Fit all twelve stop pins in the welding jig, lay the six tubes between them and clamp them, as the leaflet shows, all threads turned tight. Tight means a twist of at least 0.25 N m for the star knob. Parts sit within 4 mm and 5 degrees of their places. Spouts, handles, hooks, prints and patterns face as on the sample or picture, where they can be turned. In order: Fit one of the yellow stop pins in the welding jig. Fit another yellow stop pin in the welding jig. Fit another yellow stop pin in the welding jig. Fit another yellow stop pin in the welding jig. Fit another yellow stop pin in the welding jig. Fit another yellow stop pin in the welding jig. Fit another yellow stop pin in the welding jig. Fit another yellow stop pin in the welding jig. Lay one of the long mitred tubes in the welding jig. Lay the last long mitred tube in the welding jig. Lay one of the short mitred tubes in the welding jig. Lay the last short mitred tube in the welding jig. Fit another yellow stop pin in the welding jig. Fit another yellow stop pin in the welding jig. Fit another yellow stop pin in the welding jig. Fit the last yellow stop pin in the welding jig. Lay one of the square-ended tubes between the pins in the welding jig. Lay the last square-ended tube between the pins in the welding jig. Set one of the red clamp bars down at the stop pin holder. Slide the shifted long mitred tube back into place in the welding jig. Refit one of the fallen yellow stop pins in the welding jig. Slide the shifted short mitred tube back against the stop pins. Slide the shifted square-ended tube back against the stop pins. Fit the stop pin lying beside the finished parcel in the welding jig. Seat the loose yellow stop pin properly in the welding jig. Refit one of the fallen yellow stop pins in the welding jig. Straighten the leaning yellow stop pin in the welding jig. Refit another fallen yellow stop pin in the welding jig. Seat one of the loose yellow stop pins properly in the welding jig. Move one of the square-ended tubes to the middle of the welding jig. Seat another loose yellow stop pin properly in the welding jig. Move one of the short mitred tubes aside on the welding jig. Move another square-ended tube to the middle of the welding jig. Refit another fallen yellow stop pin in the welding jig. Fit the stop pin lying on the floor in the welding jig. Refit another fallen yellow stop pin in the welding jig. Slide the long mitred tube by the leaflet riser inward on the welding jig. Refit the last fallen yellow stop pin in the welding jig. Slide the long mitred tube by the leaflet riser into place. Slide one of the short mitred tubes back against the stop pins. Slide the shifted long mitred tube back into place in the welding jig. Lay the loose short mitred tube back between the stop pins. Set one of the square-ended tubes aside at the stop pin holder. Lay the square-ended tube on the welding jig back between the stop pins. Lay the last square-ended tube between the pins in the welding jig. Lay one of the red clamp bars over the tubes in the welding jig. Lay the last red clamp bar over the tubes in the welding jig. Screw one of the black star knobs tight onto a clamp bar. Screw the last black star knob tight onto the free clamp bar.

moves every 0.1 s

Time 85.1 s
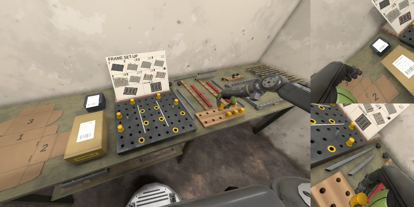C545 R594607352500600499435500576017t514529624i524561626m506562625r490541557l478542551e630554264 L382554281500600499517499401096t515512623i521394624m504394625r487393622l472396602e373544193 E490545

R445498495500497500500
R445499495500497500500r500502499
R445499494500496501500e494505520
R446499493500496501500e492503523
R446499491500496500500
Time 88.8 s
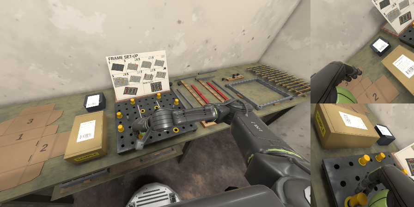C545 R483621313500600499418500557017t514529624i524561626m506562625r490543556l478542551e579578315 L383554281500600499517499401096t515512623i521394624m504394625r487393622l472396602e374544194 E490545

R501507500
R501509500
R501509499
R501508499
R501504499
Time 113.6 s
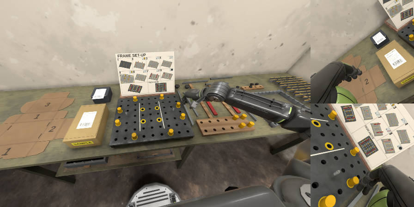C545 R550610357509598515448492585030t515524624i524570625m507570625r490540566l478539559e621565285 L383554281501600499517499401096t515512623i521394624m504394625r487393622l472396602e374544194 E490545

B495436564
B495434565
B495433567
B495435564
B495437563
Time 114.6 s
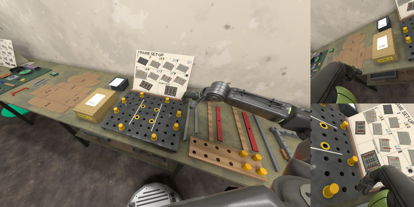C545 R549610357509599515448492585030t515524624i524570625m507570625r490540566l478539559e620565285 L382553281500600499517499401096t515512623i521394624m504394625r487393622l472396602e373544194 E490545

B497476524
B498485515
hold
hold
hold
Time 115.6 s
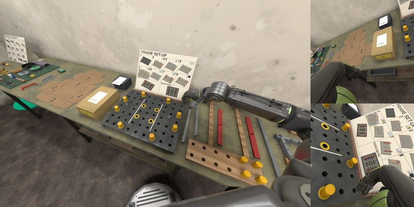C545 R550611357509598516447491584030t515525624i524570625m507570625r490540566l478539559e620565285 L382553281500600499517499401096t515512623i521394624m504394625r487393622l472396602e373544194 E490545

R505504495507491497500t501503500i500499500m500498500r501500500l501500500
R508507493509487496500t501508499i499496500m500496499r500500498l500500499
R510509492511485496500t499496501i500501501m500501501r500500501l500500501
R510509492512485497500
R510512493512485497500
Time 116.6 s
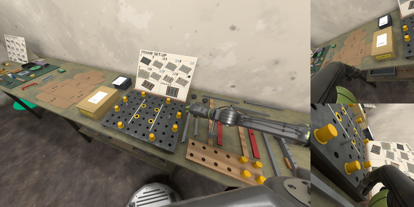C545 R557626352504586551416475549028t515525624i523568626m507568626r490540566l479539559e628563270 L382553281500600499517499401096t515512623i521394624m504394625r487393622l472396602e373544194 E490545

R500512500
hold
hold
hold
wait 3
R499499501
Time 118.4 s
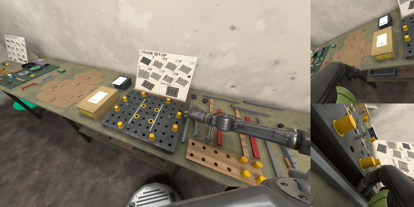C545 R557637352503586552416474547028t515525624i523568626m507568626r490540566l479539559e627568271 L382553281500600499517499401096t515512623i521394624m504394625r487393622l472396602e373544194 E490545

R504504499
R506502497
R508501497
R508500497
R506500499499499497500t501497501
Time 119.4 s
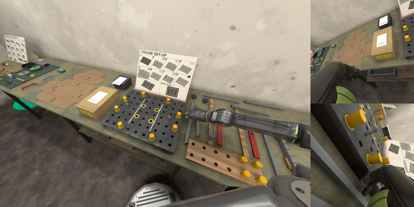C545 R561637352513588547410491542029t515524625i523568625m507568626r490540566l479539559e626564274 L382553281500600499517499401096t515512623i521394624m504394625r487393622l472396602e373544194 E490545

R500500503486495498500t500501500i501500500e494492516
R501500503483498503500i500501500
R501500503482500506500
R501502502483500507500
R501501503483500508500
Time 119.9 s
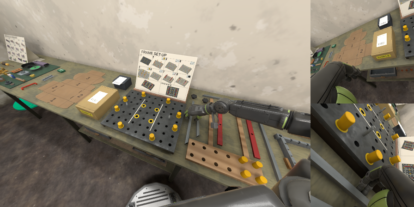C545 R561638352509598519408501538028t515525624i524569625m507568626r490540566l479539559e623562282 L382553281500600499517499401096t515512623i521394624m504394625r487393622l472396602e373544194 E490545

R501501503484500507500
R500501502488500506500
R500500501492500504500
hold
hold
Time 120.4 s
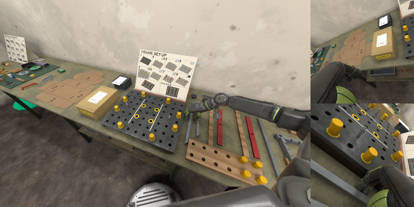C545 R561639353499600500407500538028t515525624i524569625m507568626r490540566l479539559e620564286 L382553281500600499517499401096t515512623i521394624m504394625r487393622l472396602e373544194 E490545

hold
R500500500t500505500i500496501m500495500
hold
Rt500505500i500495500m500494500
Rt500505500i500493500m500501500
Rt500505500i500493500
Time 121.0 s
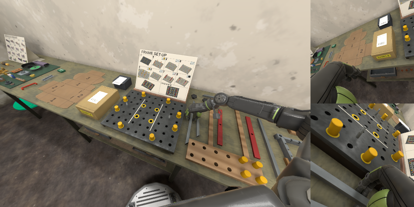C545 R561639353500600500407500538019t515530625i524564626m507563626r490540566l479539559e620564286 L382553281500600499517499401096t515512623i521394624m504394625r487393622l472396602e373544194 E490545

Rt500505500i500494500
Rt499505500i500499499
Rt500503499i499495499m500497499
Rt500509497i499492498m499494498r500500498l500500499
R500500500t501515494i498488496m499491496r500500497l501500497
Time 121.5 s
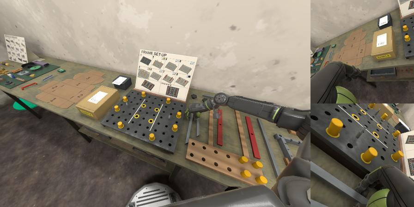C545 R561639353500600500408500538013t515534625i524561626m506563625r490540566l479539559e620564286 L382553281500600499517499401096t515512623i521394624m504394625r487393622l472396602e373544194 E490545

Rt501517494i498488496m499493497
Ri498488496m500494498r500500497
R501495500t502517494r500500497l501500498
R501487500l500500498
R500474500r500500497l500500498
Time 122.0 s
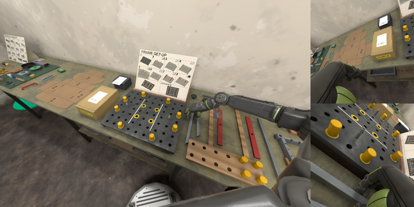C545 R561637353500600500408500538010t516535624i525560626m506560624r490540561l479539555e620563286 L382553281500600499517499401096t515512623i521394624m504394625r487393622l472396602e373544194 E490545

R500462499i497488496l500500498
R500453499r500501497l500501498
R499450500
R493457503500504500500e502486499
R485465509500512500500r499501498l500501498
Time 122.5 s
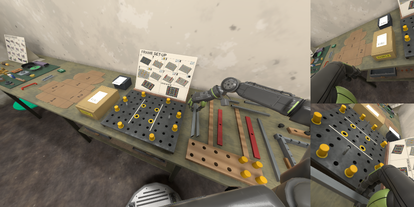C545 R560615353500600500408500540010t514535624i524559626m506561625r490541558l479540553e622557284 L382553281500600499517499401096t515512623i521394624m504394625r487393622l472396602e373544194 E490545

R477477513499517500500
R474489515499519500500
R473496515500519500500
R473498515501519500500t504517494r500502499l500501500
R473499514501520501500
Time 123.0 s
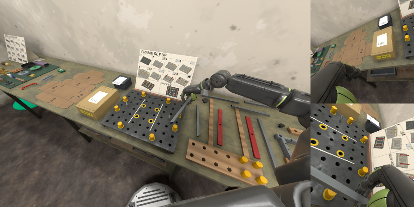C545 R546609361500600500427501568010t514535624i524559626m506561625r490542556l478541551e617555292 L382553281500600499517499401096t515512623i521394624m504394625r487393622l472396602e373544194 E490545

R473499514500520501500
R473498514500520500500
R474498515500520500500
R474498515500520500500
R474498515500520500500e472497524
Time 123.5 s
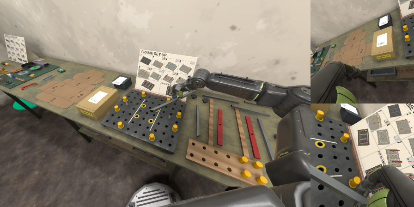C545 R532609369500600499455501590010t515535624i524559626m506561625r490543556l478542551e606554304 L382553281500600499517499401096t515512623i521394624m504394625r487393622l472396602e373544194 E490545

R473498514501520500500e469496524
R474499514501520500500
R474499514500520500500
R474498514500520501500
R474498514500520501500
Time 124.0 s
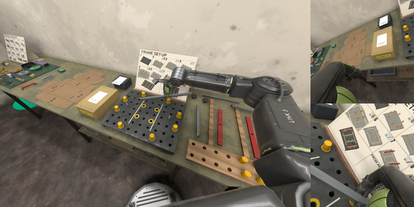C545 R518609378500600499491501600010t515535624i524559626m506561625r490543556l478542551e588554315 L382553281500600499517499401096t515512623i521394624m504394625r487393622l472396602e373544193 E490545

R474498514500520500500
R475499514500519500500
R475499514501519500500
R476505513501519500500
R478515512500517500500e452507506
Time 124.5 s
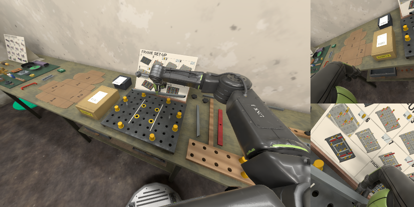C545 R504610386499600499527501596010t515535624i524559626m506561625r490543556l478542551e564555322 L383553281500600499517499401096t515512623i521394624m504394625r487393622l472396602e374544193 E490545

R484521509500512500500e464509502
R493521504501506500500
R500515500
R502505499
R501500499
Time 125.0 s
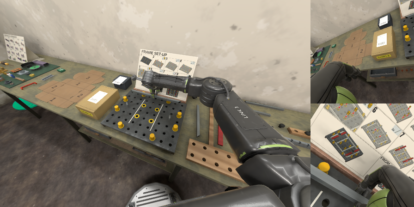C545 R499619388500600499538501593010t515535624i524559626m506561625r490543556l478542551e555559323 L383553280500600499517499401096t515512623i521394624m504394625r487393622l472396602e374544194 E490545

R500498499500500500500
R500498499
R501499500501501500500
R501501500502503499500
R501506500503504498500
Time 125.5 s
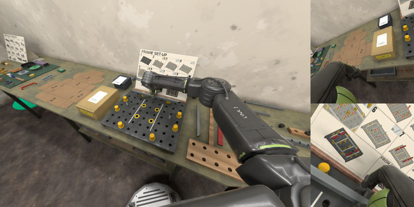C545 R499620388500600501539499592010t515535624i524559626m506561625r490543556l478542551e554560323 L383553281500600499517499401096t515512623i521394624m504394625r487393622l472396602e374544194 E490545

R501512500502503498500
R501516500501502499500
R502516501
R503512502
R502507501
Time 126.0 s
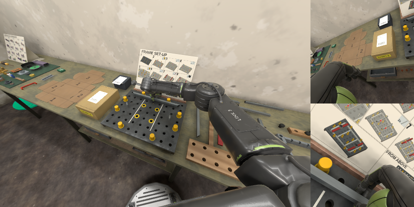C545 R500627389502600503543497590010t515535624i524559626m506561625r490543556l478542551e551564322 L383553281500600499517499401096t515512623i521394624m504394625r487393622l472396602e374544194 E490545

R502503501
R501500500
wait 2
R501500499t503513496i499491497m500495498
Rt501504499i500497499m500498499
Rt500499500i500501500m500501500
Rt500497500i499503500m500503500
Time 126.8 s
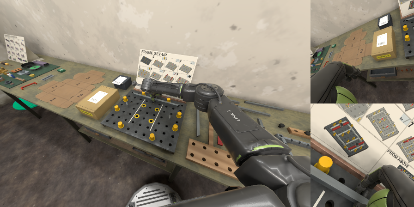C545 R500629390502600503543497590012t515534624i524561626m507562625r490543556l478542551e550565322 L383553281500600499517499401096t515512623i521394624m504394625r487393622l472396602e374544194 E490545

Rt500495500i500505500m500505500
Rt500492500i500509499m500508500r500498504l501498503
Rt500491500i500506499m500504500l500499503
Rt500491500i499503499m500501500r500498507l501498505
R501499499i500499500r500500504l500499503
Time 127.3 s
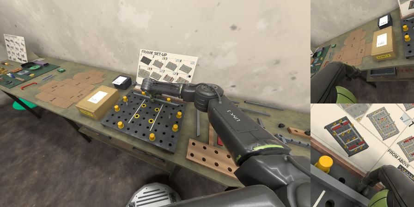C545 R500629390502600502543497590028t515525624i524568625m507568625r490541561l478540555e550565322 L383553281500600499517499401096t515512623i521394624m504394625r487393622l472396602e374544194 E490545

R501491500t500498501i500499500r500500503l500500502
R502480499t500502501m500499501r500500502l500500502
R506467497500499500500r500500502e511480502
R513462494500497500500t500503500r500500502e521476502
R528469487500492500500r500500502l501500502
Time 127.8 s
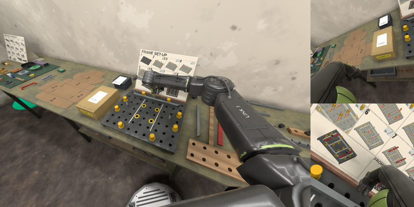C545 R503616388502600503539496592026t515526625i524567625m507567626r490541564l478540558e556558323 L383553281501600499517499401096t515512623i521394624m504394625r487393622l472396602e374544194 E490545

R543485478500488500500
R551494475500486500500r500499501
R553499473499485500500r500499501l500499501e567495480
R552500474499484500500e564495474
R552499473499484500500e562496468
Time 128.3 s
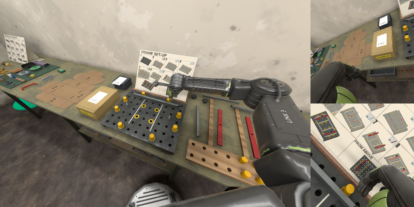C545 R529614375502600504513496599025t515527625i524567625m507567626r490540566l478539560e590554314 L382554281500600499517499401096t515512623i521394624m504394625r487393622l472396602e373543193 E490545

R551500473499485500500e557498463
R552499474499485501500
R552500474499485500500
R553500474499485500500
R552500474499485500500
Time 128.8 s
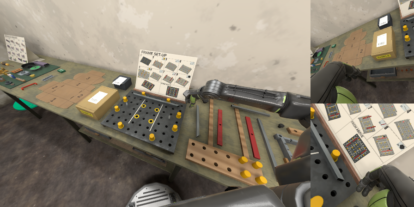C545 R556614361500600503485497599025t515527625i524567625m507567626r490540566l478539560e617554291 L382554281500600499517499401096t515512623i521394624m504394625r487393622l472396602e373544193 E490545

R552499474499485500500
R552500473499485500500
R552500474499485500500
R551500475499485500500
R551499475499485500500
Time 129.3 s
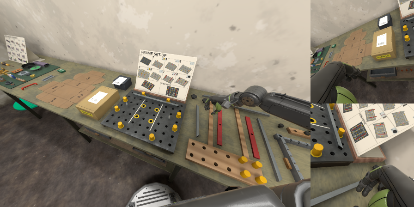C545 R584614347499600502459498591025t515527625i524567625m507567626r490540566l478539560e631554262 L382554281500600499517499401096t515512623i521394624m504394625r487393622l472396602e373544194 E490545

R552499474500484499500
R551499475500484499500e503503464
R551500475499484500500e501506470
R550500475499484500500e500508477
R551500475499484500500e500505482
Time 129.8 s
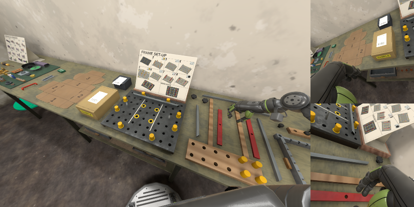C545 R611614334499600501435498576025t515527625i524567625m507567626r490540566l478539560e633556244 L382554281500600499517499401096t515512623i521394624m504394625r487393622l472396602e373544194 E490545

R550500475499484499500
R549500475499484499500
R550499475500484499500
R550500475500484499500
R549502476499485499500
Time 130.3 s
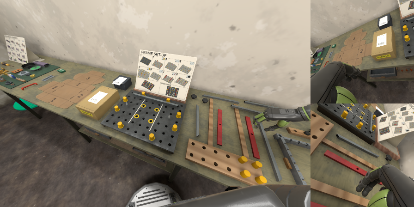C545 R638614320499600501416499555025t515527625i524567625m507567626r490540566l478539560e632557241 L382553281500600499517499401096t515512623i521394624m504394625r487393622l472396602e373544194 E490545

R545509479499486499500
R539517481499488499500
R529527486499491499500
R518533492499494499500
R509530496
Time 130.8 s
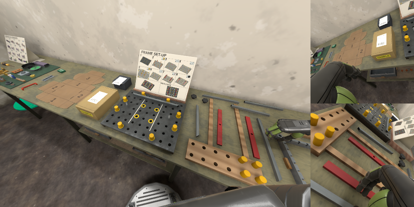C545 R654626311499600500408499540025t515527625i524567625m507567626r490540566l478539560e632556252 L382553281500600499517499401096t515512623i521394624m504394625r487393622l472396602e373544194 E490545

R504522499500498499500
R501511500
R499503500
hold
hold
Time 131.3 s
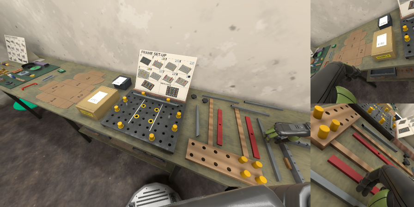C545 R655631311500600500408500539025t515527625i524567625m507567626r490540566l478539560e631556256 L382553281500600499517499401096t515512623i521394624m504394625r487393622l472396602e373544194 E490545

hold
hold
R499499501
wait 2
R499503501
R499507501
R499512500
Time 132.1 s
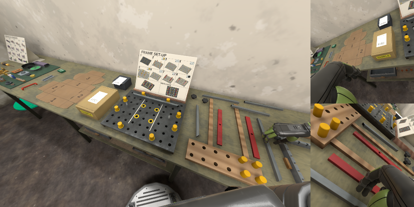C545 R655633311500600500408500539025t515527625i524567625m507567626r490540566l478539560e631556257 L382553281500600499517499401096t515512623i521394624m504394625r487393622l472396602e373544194 E490545

R499514501
R499513501
R499510500
hold
R500501500
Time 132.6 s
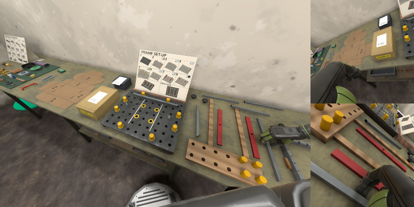C545 R654639311500600500408500539025t515527625i524567625m507567626r490540566l478539560e630557261 L382553281500600499517499401096t515512623i521394624m504394625r487393622l472396602e373544194 E490545

hold
hold
Rt500506500i500495500m500494500
hold
Ri500495500m500494500
Rt500505500i500495500m500494500
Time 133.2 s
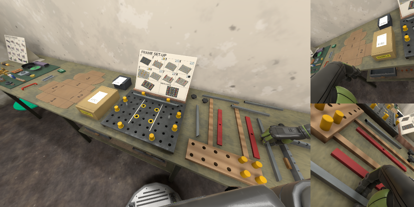C545 R655639311500600500408500539015t515532625i524562625m507561626r490540566l478539560e630557262 L382553281500600499517499401096t515512623i521394624m504394625r487393622l472396602e373544194 E490545

Rt500505500i500495500m500494500
Rt500501500i500494500m500499499
Rt500503499i500499500m500497499
Rt501510497i499497499m499495498r500500499l501500499
Rt501517495i498494498m499492497r500500497l501500497
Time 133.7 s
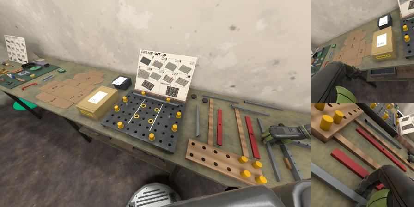C545 R655639311500600500408500539012t515532625i524559626m507559626r490540566l479539560e630557262 L382553281500600499517499401096t515512623i521394624m504394625r487393622l472396602e373544194 E490545

Rt502521493i498492497m499490496
R499498501t502520493m499490495r500500497l501500497
R499491501i499491496r500500497l501500497
R499481501r500500497
R499468500r500500497l500500498
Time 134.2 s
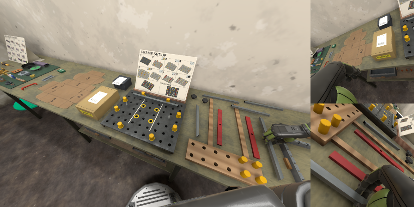C545 R654634311500600500408500539010t515534625i524559625m506558626r490540561l479539555e631556259 L382553281500600499517499401096t515512623i521394624m504394625r487393622l472396602e373544194 E490545

R498458500i498491497r500500497l500500498
R499453500e503495480
R496454500r500501498l500501498
R484459502499496500500
R470468504500492500500
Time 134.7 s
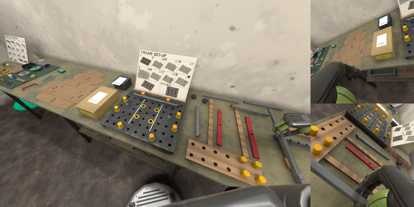C545 R650612312500600500407500536010t515534625i523559626m506558626r490540558l479540552e632555248 L382554281500600499517499401096t515512623i521394624m504394625r487393622l472396602e373544194 E490545

R456481506500489500500t501519494r499501499l500501499
R447492506500487500500
R444498506500487501500
R444499506500486501500m500490496r500501499l500501499
R445499507500486501500
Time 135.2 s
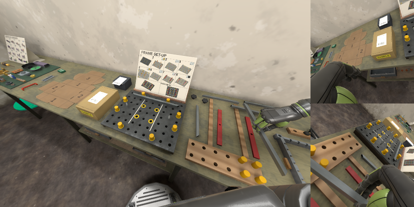C545 R623609315501600500401501512010t515534625i523559626m506558626r490541557l478541551e632555244 L382554281500600499517499401096t515512623i521394624m504394625r487393622l472396602e373544194 E490545

R443499507500486501500
R443499506500486501500r500502499
R444499506500486500500
R444499507500486500500
R445499507500486501500
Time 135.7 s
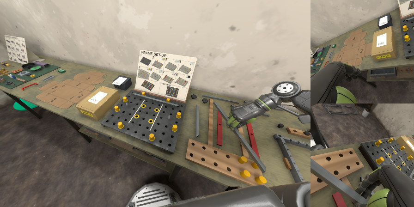C545 R593609318501600500401501486010t515534625i523559625m506559626r490543556l478542551e632554252 L382554281500600499517499401096t515512623i521394624m504394625r487393622l472396602e373544193 E490545

R445499506500486501500
R444499506500486501500
R445498506500486501500
R445498506500486500500
R445499506500486500500
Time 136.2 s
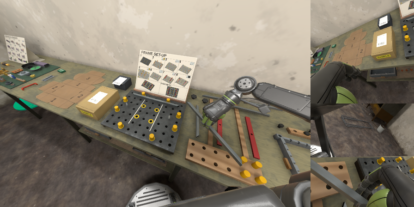C545 R564609321500600500408500461010t515534625i523559626m506559626r490543556l478542551e628554272 L382554281500600499517499401096t515512623i521394624m504394625r487393622l472396602e373544193 E490545

R445499506500486501500e479499546
R445499506500487501500e475498546
R445498506500487500500e470498546
R445499506501486500500e465500545
R446498506501486501500e459499542
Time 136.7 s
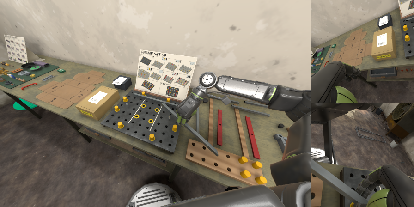C545 R534609325500600500421500439010t515534625i523559625m506559626r490543556l478542551e613553297 L382554281500600499517499401096t515512623i521394624m504394625r487393622l472396602e373543193 E490545

R445498505500486501500e455499541
R445498505500486500500e451499538
R446499505500486500500e449501533
R446499505500486501500t500519493e445501529
R446499505500486501500e442502524
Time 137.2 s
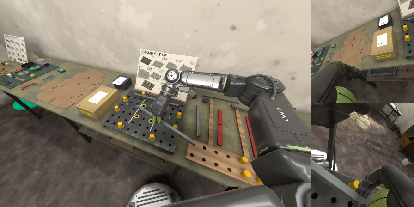C545 R508609328500600499438499422010t515534625i523559625m506559626r490543556l478542551e586553316 L382554281500600499517499401096t515512623i521394624m504394625r487393622l472396602e373544193 E490545

R447498505501486501500e439501519
R447499505501486500500e436502514
R449500505501487500500e435503509
R457511503500489501500e445508503
R469520502500492501500
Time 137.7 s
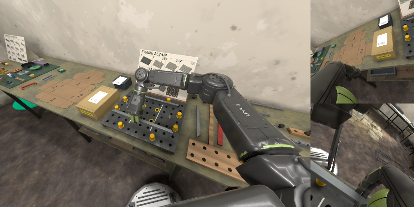C545 R480611331500600499459499409010t514534625i523559625m506559626r490543556l478542551e554555323 L383554281500600499517499401096t515512623i521394624m504394625r487393622l472396602e374544193 E490545

R484523501
R495519500501498500500
R501510500
hold
hold
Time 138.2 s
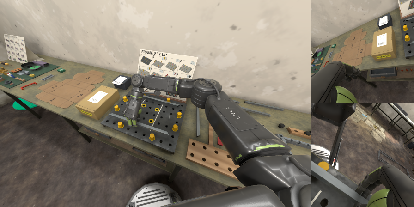C545 R475619331500600499463499407010t514534625i523559625m506559626r490543556l478542551e546560322 L383553281500600499517499401096t515512623i521394624m504394625r487393622l472396602e374544194 E490545

R501499499
hold
R502502498499500502500
R502505498498500504500
R502511498498500503500
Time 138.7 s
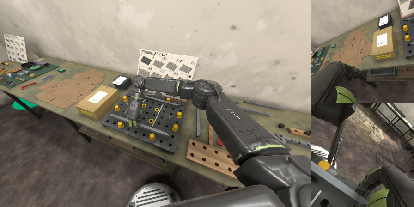C545 R476621331497600497463496407010t514534625i523559625m506559626r490543556l478542551e548561323 L383553281500600499517499401096t515512623i521394624m504394625r487393622l472396602e374544194 E490545

R501515498
R500515497
R500512496
R500508497
R501505497
